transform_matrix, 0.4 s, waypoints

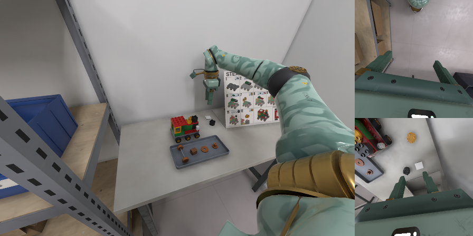R 517 -564 134, -5 -4 -100, 76 -65 -1, 46. L 225 463 152, 0 -1 -100, -86 50 0, 110. Base. Head -42 36. Camera 205 -59 429, 60 -54 -59, -67 -74 0
right matrix: 0.652 0.756 -0.053 0.517 0.755 -0.654 -0.041 -0.564 -0.066 -0.013 -0.998 0.134; gripper: 0.046
left matrix: -0.503 -0.864 -0.004 0.225 -0.864 0.503 -0.008 0.463 0.009 -0.001 -1.000 0.152; gripper: 0.110
base: 0.000 0.000 0.000
head: -0.733 0.627

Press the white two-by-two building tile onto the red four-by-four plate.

right matrix: 0.583 0.810 -0.057 0.515 0.807 -0.586 -0.073 -0.592 -0.093 -0.004 -0.996 0.048
left matrix: -0.503 -0.864 -0.005 0.225 -0.864 0.503 -0.008 0.463 0.009 0.000 -1.000 0.152
head: -0.733 0.626
